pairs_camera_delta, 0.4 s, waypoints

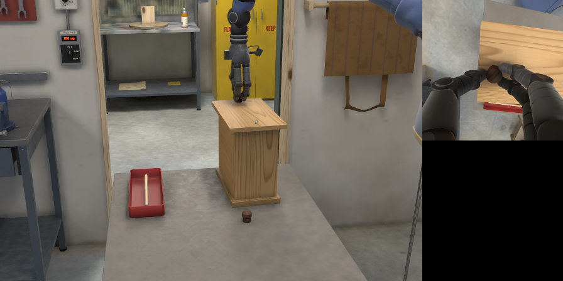R 95 -164 1901, 1 95 32, 22 31 -92, 19, tips 0 -21 176, 15 21 178, -15 20 178. Base. Camera 797, -1 -94 -34

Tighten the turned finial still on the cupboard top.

position x=+3 y=+0 z=-1 rotation rx=+0.5 ry=+42.1 rz=+14.1 grip=-15 thumb thumb_x=+0 thumb_y=+9 thumb_z=-3 index index_x=+0 index_y=-7 index_z=-2 middle middle_x=+0 middle_y=-5 middle_z=-1 | base forward=+0 left=+0 turn_left=+0.0
